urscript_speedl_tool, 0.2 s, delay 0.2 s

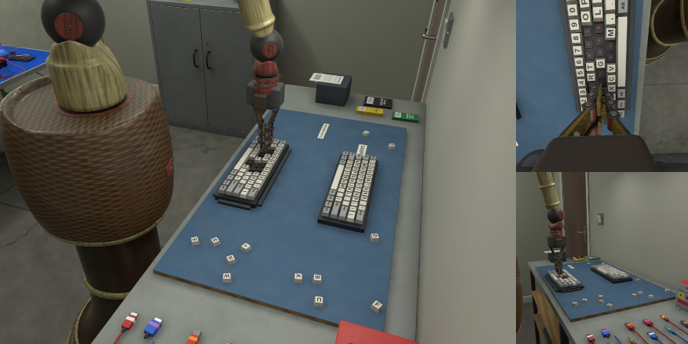R 20 598 1006, 0 100 0, -94 0 34, 0. Base. Camera 657, 0 57 82, 100 0 0

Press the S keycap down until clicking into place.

speedl(in_tool([-0.002, -0.004, 0.002, 0.00, 0.00, 0.00]), a=5)
rq_move(255)
set_base([0.000, 0.000, 0.00])
